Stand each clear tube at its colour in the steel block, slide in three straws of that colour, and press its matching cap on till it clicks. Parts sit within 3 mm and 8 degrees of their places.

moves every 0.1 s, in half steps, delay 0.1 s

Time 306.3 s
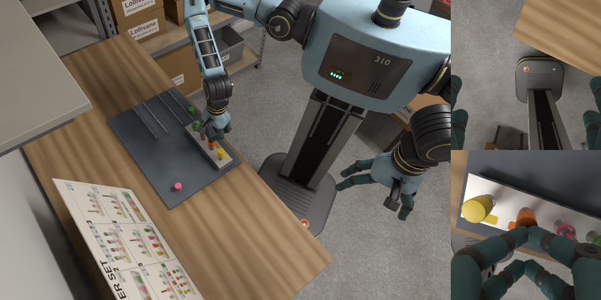C558 R500717398499600500416499554000t518496630i519508630m481504631r481493630e484629465 L583649314500600500412500548112t519566631i519434631m481434631r481566631e655620314

R502468502
R504472502
R502482502
hold
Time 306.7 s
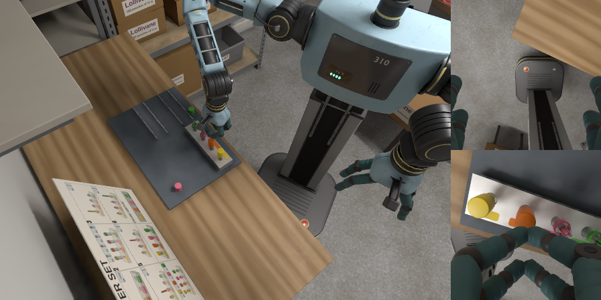C558 R500712398499600500416499554000t518496630i519508630m481504631r481493630e484625466 L583649314500600500412500548112t519566631i519434631m481434631r481566631e655620314

hold
hold
Rt500503499i500494498m500493497r500507497
Rt500501499i500497499m500496498r500504498
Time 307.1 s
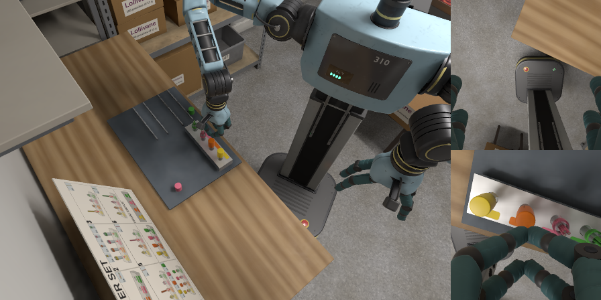C558 R500712398499600500416499554000t518496630i519508630m481504631r481492631e485625466 L583649314500600500412500548112t519566631i519434631m481434631r481566631e655620314

R502492502t500497500i500501500m500500499r500500499
R502484502t500488501i500509501m500511500r500491500
R498476512500504500500t500480501i500517501m500521501r500482501
R492474526500508500500t500480501i500518501m500522501r500482501
R475478566500516500500t500487500m500516500
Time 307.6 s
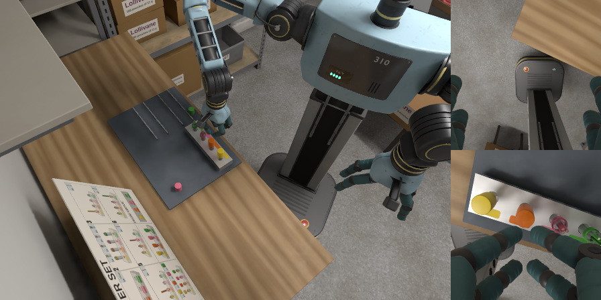C558 R499709399499600500416499555020t518482631i519518631m481516631r481482631e486619466 L583649314500600500412500548112t519566631i519434631m481434631r481566631e655620314

R453484613500526498500
R438500649500534498500
R430516663500538500500i500500499m500500499r500500499
R434542655500536500500m500499500
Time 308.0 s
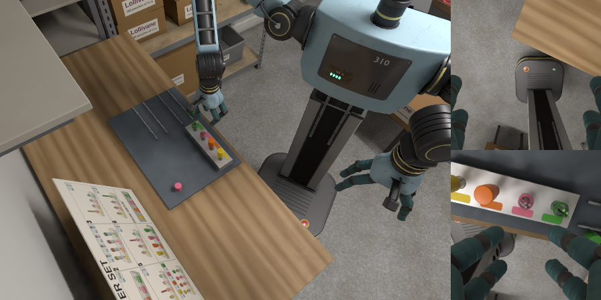C558 R492708417500600500425500566038t518473631i519527631m481527631r481473631e499597471 L583649314500600500412500548112t519566631i519434631m481434631r481566631e655620314

R440564639500532500500i500499500
R455576605502524500500
R473578568
R488566536r500500501
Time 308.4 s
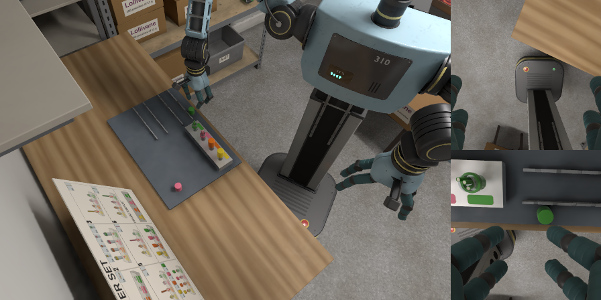C558 R482719438500600499438501578037t518473631i519526631m481526631r481474631e499598473 L583649314500600500412500548112t519566631i519434631m481434631r481566631e655620314

R498550516502502502500
R502530506
hold
hold
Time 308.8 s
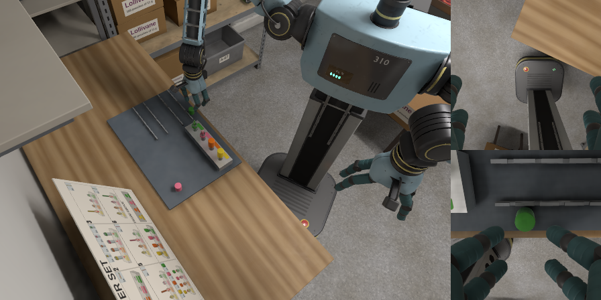C558 R481727441500600500439500579037t518473631i519526631m481526631r481474631e495603472 L583649314500600500412500548112t519566631i519434631m481434631r481566631e655620314

hold
hold
R502512500
R500526500
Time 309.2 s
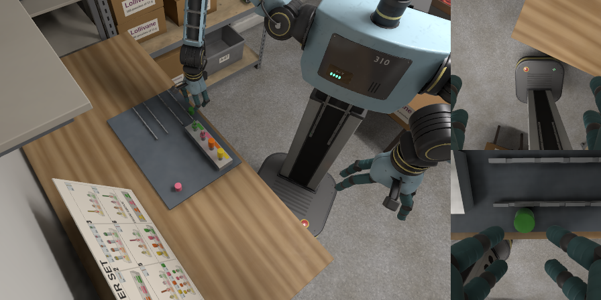C558 R481727441500600500439500579037t518473631i519526631m481526631r481474631e495604472 L583649314500600500412500548112t519566631i519434631m481434631r481566631e655620314

R502532500
R502530500
R502524500500500500500
R502516500
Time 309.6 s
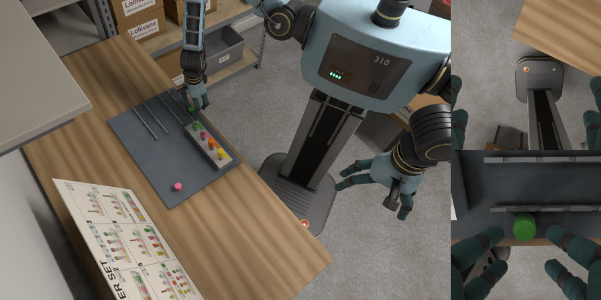C558 R480732441500600500439500579037t518473631i519526631m481526631r481474631e492608471 L583649314500600500412500548112t519566631i519434631m481434631r481566631e655620314

hold
hold
hold
Rt500505500i500495500m500495500r500506500
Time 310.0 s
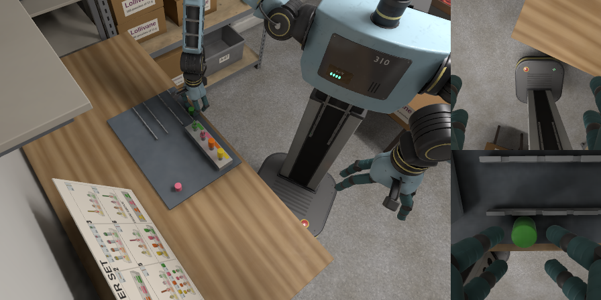C558 R480734441500600500439500579037t518473631i519526631m481526631r481474631e492610471 L583649314500600500412500548112t519566631i519434631m481434631r481566631e655620314

hold
Rt500505500i500495500m500495500r500506500
Rt500505500i500495500m500495500r500506500
Rt500505500i500495500m500495500r500506500
Rt500505500i500495500m500495500r500506500
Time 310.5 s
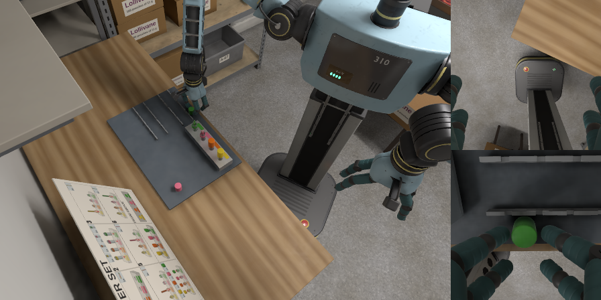C558 R480734441500600500439500579025t518479631i519520631m481520631r481481631e492610471 L583649314500600500412500548112t519566631i519434631m481434631r481566631e655620314

Rt500505500i500495500m500495500r500506500
Rt500501500i500499500m500495500r500506500
Rm500495500r500506500
Rm500495500r500506499
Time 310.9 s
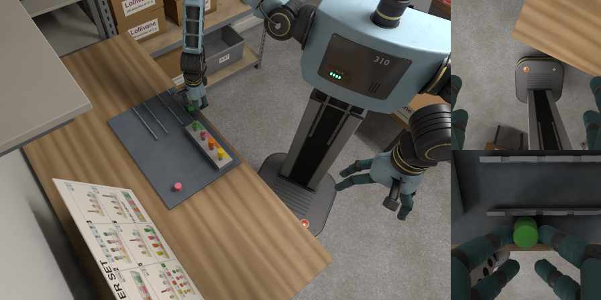C558 R480734441500600500439500579020t518482632i519518632m481515631r481487632e492609471 L583649314500600500412500548112t519566631i519434631m481434631r481566631e655620314

Rm500495500r500506499
Rm500495500r500506500
Rm500495500
Rm500495500
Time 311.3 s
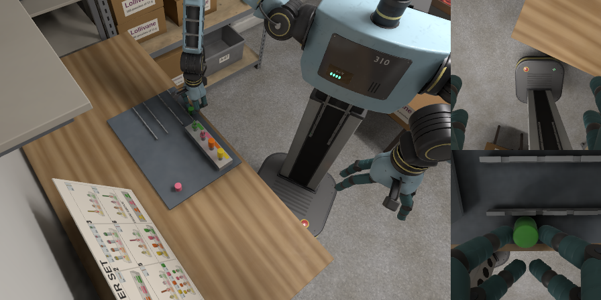C558 R480734441500600500439500579020t518482631i519518632m481509631r481494631e492609471 L583649314500600500412500548112t519566631i519434631m481434631r481566631e655620314

Rt500502499i500497499m500498499r500502499
Rt500507498i500490497m500492496r500509496
Rt500512496i500482493m500485492r500516491
Rt500514495i500479491m500481490r500519489
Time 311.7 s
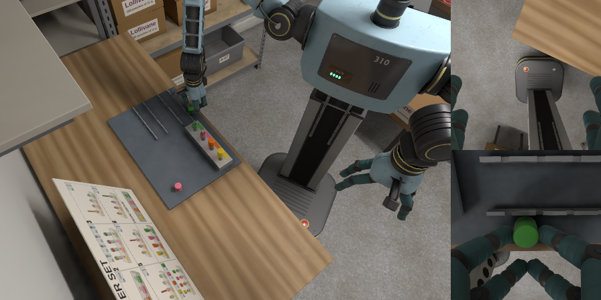C558 R480734441500600500439500579018t518483631i519517631m481508631r481495631e492609471 L583649314500600500412500548112t519566631i519434631m481434631r481566631e655620314

Rm500482490
R504496502i500479491
R506490502
R506472502498500500500
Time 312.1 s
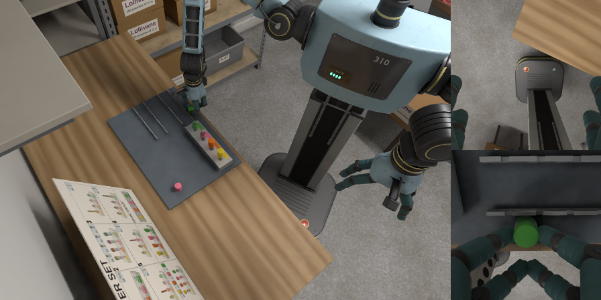C558 R480734441500600500439500579016t518484631i519517631m481507630r481496631e492609471 L583649314500600500412500548112t519566631i519434631m481434631r481566631e655620314

R504452498498498500500e524462508
R500422486500486500500
R498402468500472500500
R495402442500450500500
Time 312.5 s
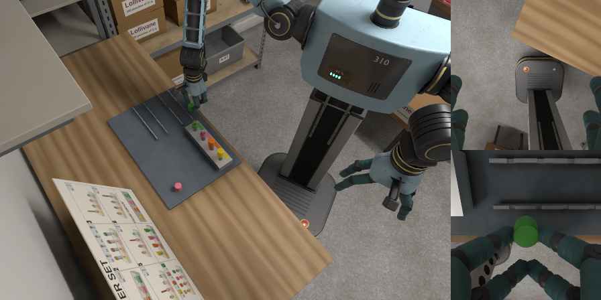C558 R480725440500600500436500577016t518484631i519517631m481507630r481496631e497601472 L583649315500600500412500548112t519566631i519434631m481434631r481566631e655620314

R491418422500434500500
R489444410500424500500
R487468410500422500500
R489488426500434500500
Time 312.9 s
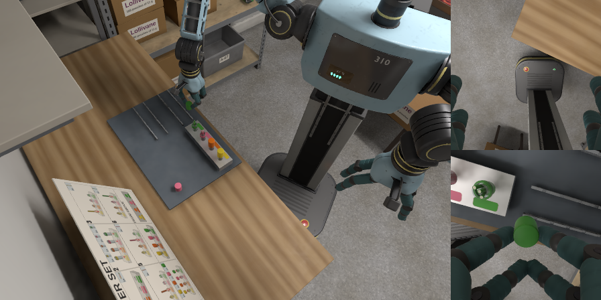C558 R479712427500600500413500549016t518484631i519517631m481507630r481496631e498600473 L583649314500600500412500548112t519566631i519434631m481434631r481566631e655620314

R491500446498450500500
R496504470498470500500
R500504486
R502502494
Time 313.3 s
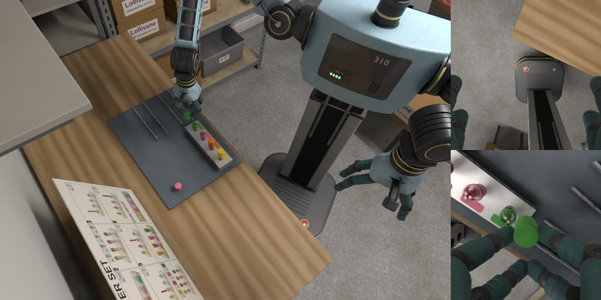C558 R477712418500600500403500523016t518484631i519517631m481507630r481496631e495604472 L582649314500600500412500548112t519566631i519434631m481434631r481566631e655620314

hold
hold
hold
R504498506
R504498512
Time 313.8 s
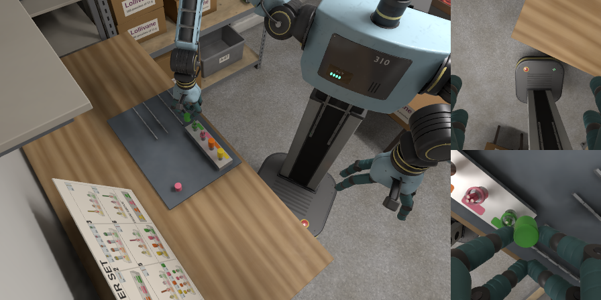C558 R477712418500600499402500522016t518484631i519517631m481507630r481496631e494605471 L583649314500600500412500548112t519566631i519434631m481434631r481566631e655620314

R506498514
R506498514
hold
hold
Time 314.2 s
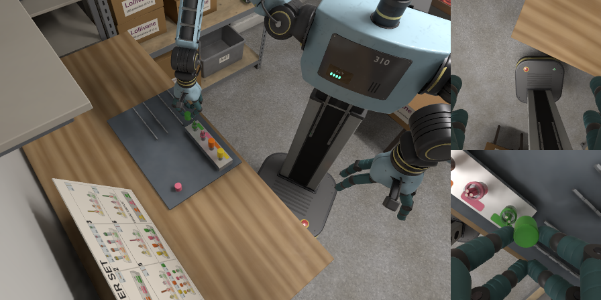C558 R477712420500600499402500522016t518484631i519517631m481507630r481496631e495603472 L583649314500600500412500548112t519566631i519434631m481434631r481566631e655620314

hold
hold
R506500500
R514504498
R522508494
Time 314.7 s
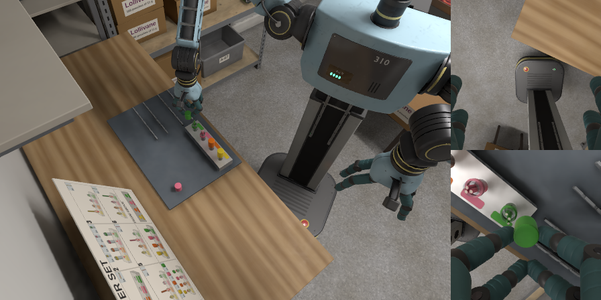C558 R478713420500600499402500522016t518484631i519517631m481507630r481496631e495603472 L583649314500600500412500548112t519566631i519434631m481434631r481566631e655620314

R528510492500500502500
R526508492
R522506496
hold
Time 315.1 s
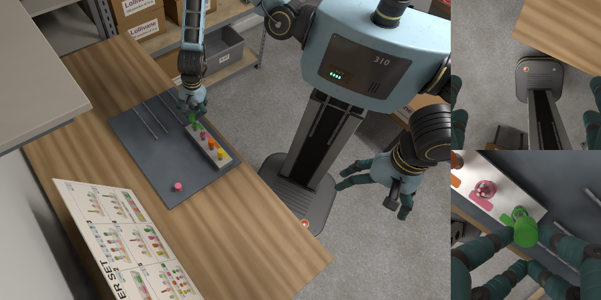C558 R482714419499600500402499522016t518484631i519517631m481507630r481496631e494604471 L583649314500600500412500548112t519566631i519434631m481434631r481566631e655620314

hold
R504500500
hold
hold
hold
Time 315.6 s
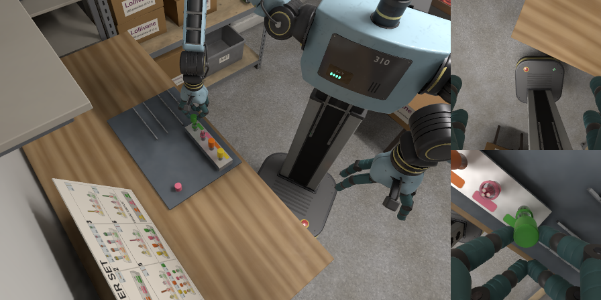C558 R482715418499600500402499522016t518484631i519517631m481507630r481496631e494604471 L583649314500600500412500548112t519566631i519434631m481434631r481566631e655620314

R502500500
R504506500
R504510500
R502512500
R502510502
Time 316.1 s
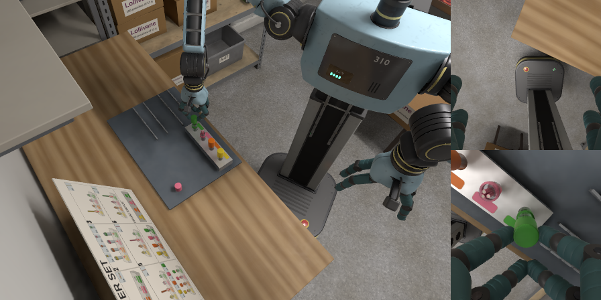C558 R482716418499600499402499522016t518484631i519517631m481507630r481496631e493606471 L583649314500600500412500548112t519566631i519434631m481434631r481566631e655620314

R502508502
R504506502
R504502500
R504500498
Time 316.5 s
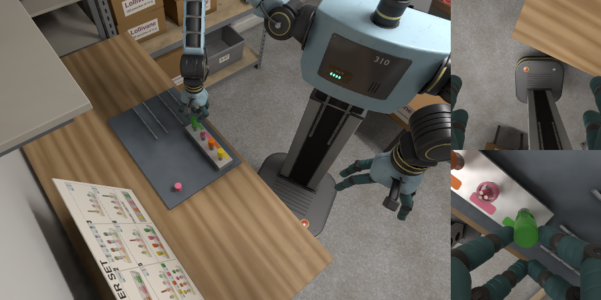C558 R482717418499600499402499522016t518484631i519517631m481507630r481496631e493607470 L583649314500600500412500548112t519566631i519434631m481434631r481566631e655620314

hold
R504498498
R504498498
R504498496
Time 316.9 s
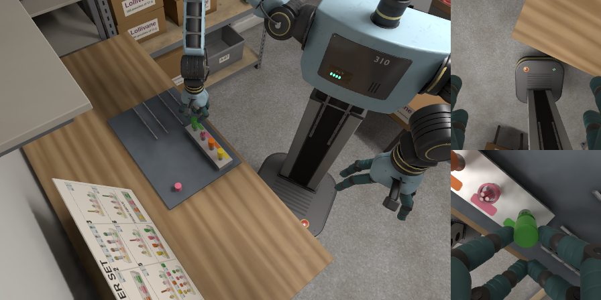C558 R483717418499600500402499522016t518484631i519517631m481507630r481496631e492607470 L583649314500600500412500548112t519566631i519434631m481434631r481566631e655620314

hold
R504498498
R506500498
R506500496
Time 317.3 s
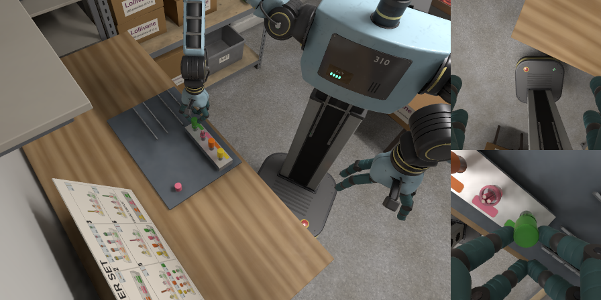C558 R483717417499600500402499522016t518484631i519517631m481507630r481496631e492607470 L583649314500600500412500548112t519566631i519434631m481434631r481566631e655620314

hold
R504498498
hold
hold
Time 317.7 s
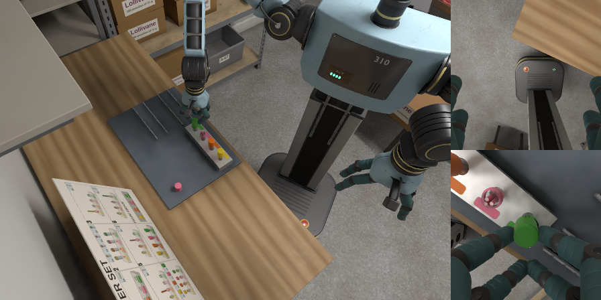C558 R483717417499600500402499522016t518484631i519517631m481507630r481496631e492608470 L583649314500600500412500548112t519566631i519434631m481434631r481566631e655620314

hold
R502498502
R500498506
R500498508
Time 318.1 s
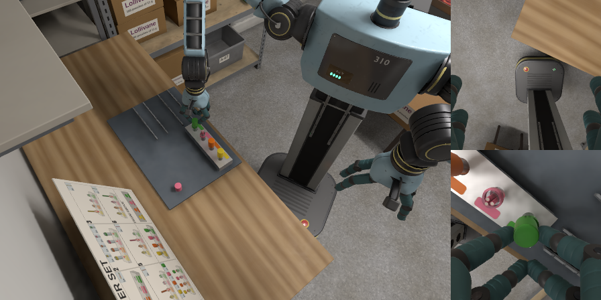C558 R483717417499600500402499522016t518484631i519517631m481507630r481496631e492607470 L583649314500600500412500548112t519566631i519434631m481434631r481566631e655620314

R500496508
R500494506
R500490506
R500488506
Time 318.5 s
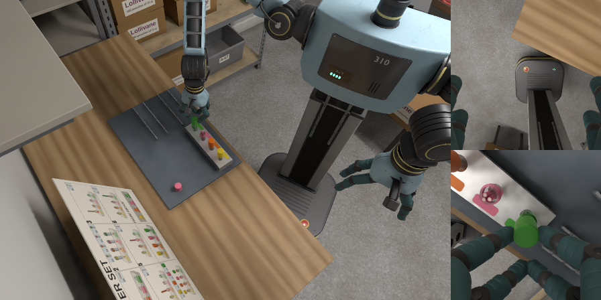C558 R483717418499600499402499522016t518484631i519517631m481507630r481496631e493606470 L583649314500600500412500548112t519566631i519434631m481434631r481566631e655620314

R500484506
R496486506
R490486506
R482486508
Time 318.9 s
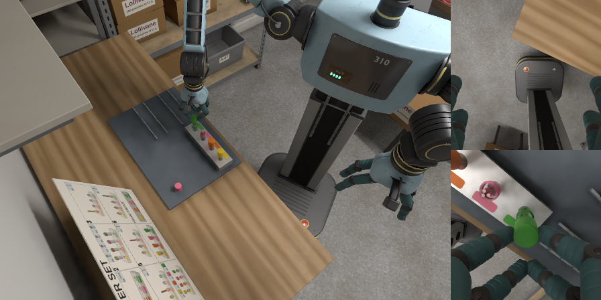C558 R482715419499600499402499522016t518484631i519517631m481507630r481496631e494604471 L583649314500600500412500548112t519566631i519434631m481434631r481566631e655620314

R476484510
R478486510
R484490508
R492494504
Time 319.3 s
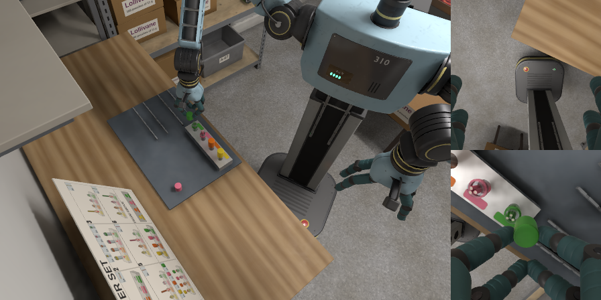C558 R478713420499600499402499522016t518484631i519517631m481507630r481496631e495603472 L583649314500600500412500548112t519566631i519434631m481434631r481566631e655620314

R496496502500500500500
hold
hold
hold
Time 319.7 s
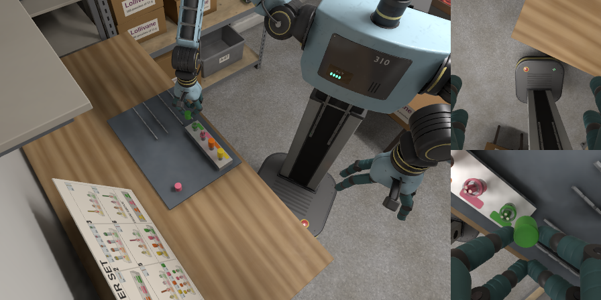C558 R477712420499600500402500522016t518484631i519517631m481507630r481496631e496603472 L583649314500600500412500548112t519566631i519434631m481434631r481566631e655620314

R508500498
R516504496
R524508492
R530510490
R528508492
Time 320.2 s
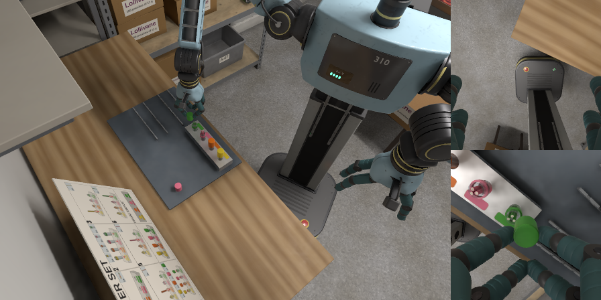C558 R480713419499600500402499522016t518484631i519517631m481507630r481496631e495604471 L583649314500600500412500548112t519566631i519434631m481434631r481566631e655620314

R522506494
hold
hold
hold
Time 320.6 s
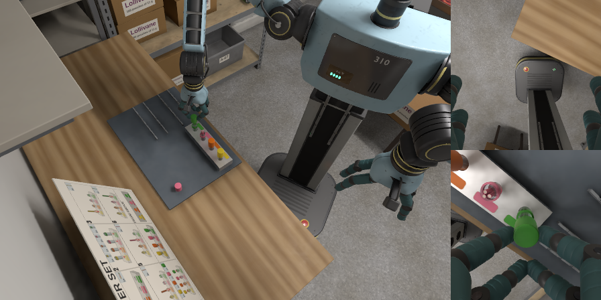C558 R483714418499600500402499522016t518484631i519517631m481507630r481496631e494604471 L583649314500600500412500548112t519566631i519434631m481434631r481566631e655620314

hold
R504502500
R504506500
R504510500
R504512502
R502512502
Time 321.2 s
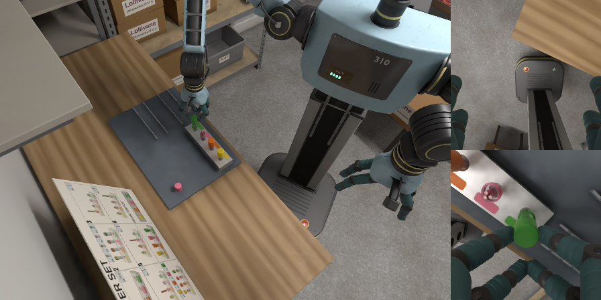C558 R483716418499600499402500522016t518484631i519517631m481507630r481496631e493606470 L583649314500600500412500548112t519566631i519434631m481434631r481566631e655620314

R502508502
R502506502
hold
R502500504
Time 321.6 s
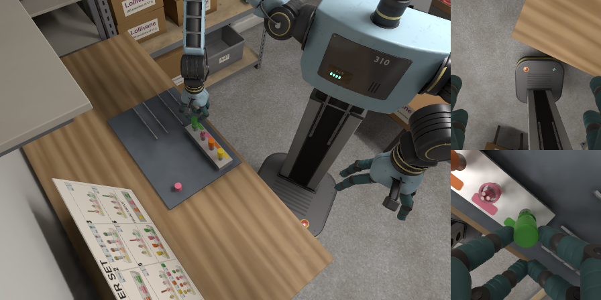C558 R483717418499600499402500522016t518484631i519517631m481507630r481496631e492607470 L583649314500600500412500548112t519566631i519434631m481434631r481566631e655620314

hold
R500498504
R500498504
R500498504
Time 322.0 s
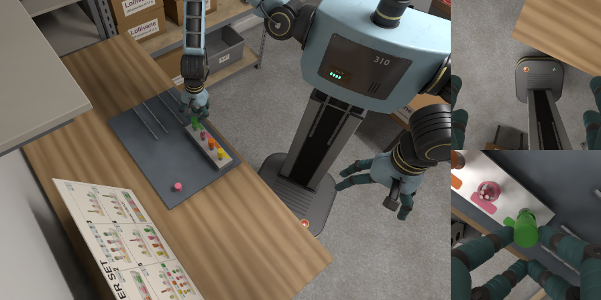C558 R483717418499600499402500522016t518484631i519517631m481507630r481496631e493606470 L583649314500600500412500548112t519566631i519434631m481434631r481566631e655620314

R502498506
R502498506500500502500
hold
hold
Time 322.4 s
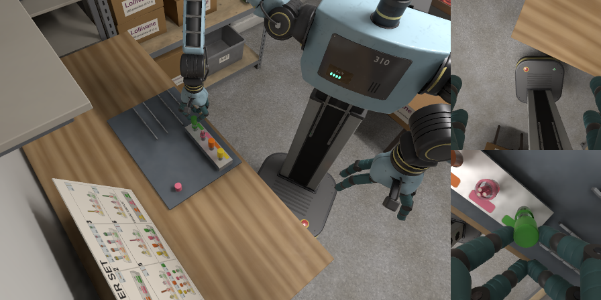C558 R482717419499600499402499522016t518484631i519517631m481507630r481496631e493606470 L583649314500600500412500548112t519566631i519434631m481434631r481566631e655620314

R502500502
hold
hold
hold
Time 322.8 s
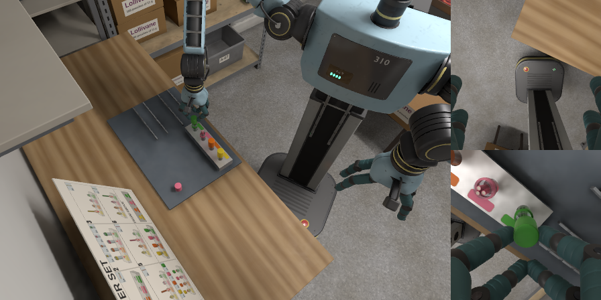C558 R482718419499600500402499522016t518484631i519517631m481507630r481496631e493606470 L583649314500600500412500548112t519566631i519434631m481434631r481566631e655620314

R502498500
R504498498
hold
R506496498
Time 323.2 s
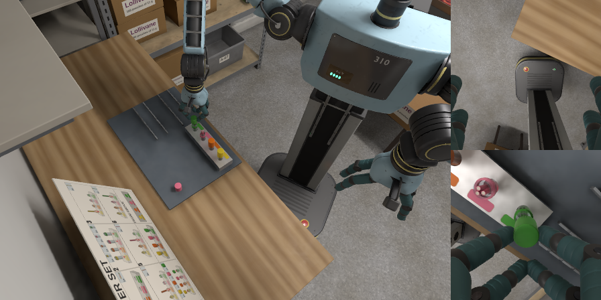C558 R482717419499600500402499522016t518484631i519517631m481507630r481496631e493606470 L583649314500600500412500548112t519566631i519434631m481434631r481566631e655620314

R506494498
R504490498
R504486498
R502484498
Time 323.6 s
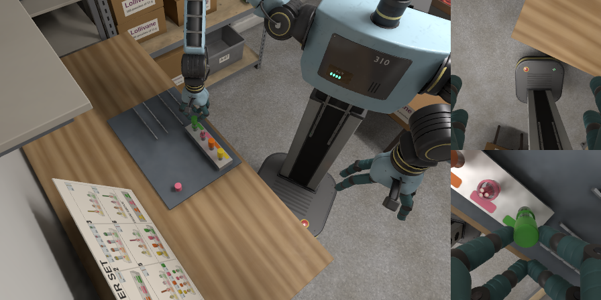C558 R483717419499600500402499522016t518484631i519517631m481507630r481496631e493605470 L583649314500600500412500548112t519566631i519434631m481434631r481566631e655620314

R498484502
R492486504
R482486508
R474486510500500498500
